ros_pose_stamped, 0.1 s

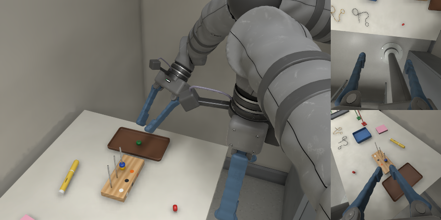R 609 -293 140, 51 49 -71, 70 -72 1, 23. L 414 38 305, 0 0 -100, -37 -93 0, 124. Camera 520 381 724, 4 -79 -62, -100 -5 0
right_pose: {position: {x: 0.6088, y: -0.2928, z: 0.1401}, orientation: {x: -0.855, y: -0.349, z: -0.358, w: 0.139}}
right_gripper: {position: 0.0225}
left_pose: {position: {x: 0.4143, y: 0.0378, z: 0.3053}, orientation: {x: 0.982, y: -0.188, z: 0.000, w: 0.001}}
left_gripper: {position: 0.1240}

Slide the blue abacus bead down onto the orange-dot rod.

right_pose: {position: {x: 0.6071, y: -0.2943, z: 0.1449}, orientation: {x: -0.854, y: -0.350, z: -0.357, w: 0.142}}
